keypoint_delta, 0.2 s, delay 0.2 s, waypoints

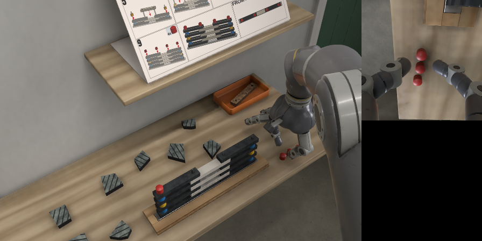R 247 794 656, -1 100 1, -55 -1 84, 30, tips 0 -28 175, 30 124 157, 0 26 178, -30 125 157. Base. Camera 847, -4 72 70, 100 6 0

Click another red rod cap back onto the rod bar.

R500506499503500498497500506t500500500i500500501m500499500r500500500 B499500500
